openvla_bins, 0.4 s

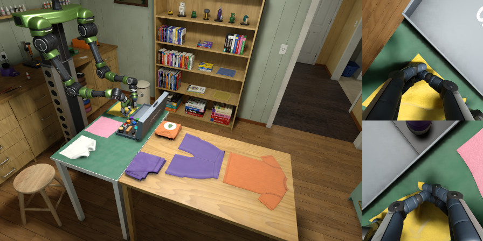R -469 -51 1868, -6 81 58, -81 30 -50, 0, tips 0 7 140, 12 7 144, -12 10 143. L -422 -123 1971, -6 80 59, 32 58 -75, 0, tips 0 -2 143, 12 -1 146, -12 -4 145. Base. Camera 1895, 6 -81 -58

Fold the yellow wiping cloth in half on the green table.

128 125 127 128 128 128 0 128 128 128 128 128 128 128 128 128 126 126 126 128 128 128 82 128 157 134 128 101 133 128 105 132 128 128 128
